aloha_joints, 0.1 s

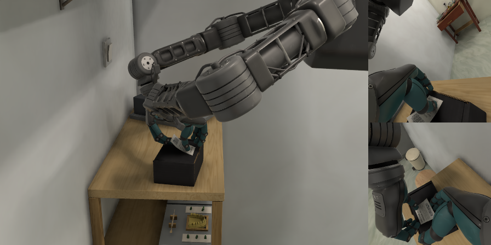R joints 67 -1 -85 54 95 -84 19, 434 100 993, -79 -18 -59, 39 60 -70, 68, tips 15 5 125, 21 88 126, 4 88 125, -13 89 122. L joints 55 56 -85 105 115 -56 -102, 377 123 960, 9 -28 -96, 60 78 -17, 26, tips 15 -26 124, 21 -67 126, 4 -67 125, -12 -68 121. Torso joints 495. Base. Camera 86 1262 1473, 25 -90 -35, -96 -27 -1
[0.956, 0.969, -1.479, 1.841, 2.005, -0.978, -1.775, 0.27, 0.015, -0.026, 0.124, 0.021, -0.067, 0.126, 0.004, -0.067, 0.125, -0.012, -0.068, 0.121, 1.167, -0.020, -1.488, 0.950, 1.656, -1.465, 0.328, 0.71, 0.015, 0.005, 0.125, 0.021, 0.088, 0.126, 0.004, 0.088, 0.125, -0.013, 0.089, 0.122, 0.495, 0.000, 0.000, 0.000]

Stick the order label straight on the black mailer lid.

[0.956, 0.968, -1.479, 1.841, 2.005, -0.977, -1.773, 0.27, 0.015, -0.026, 0.124, 0.021, -0.067, 0.126, 0.004, -0.067, 0.125, -0.012, -0.068, 0.121, 1.167, -0.020, -1.488, 0.950, 1.657, -1.466, 0.328, 0.71, 0.015, 0.005, 0.125, 0.020, 0.089, 0.126, 0.004, 0.089, 0.126, -0.012, 0.089, 0.122, 0.495, 0.000, 0.000, 0.000]
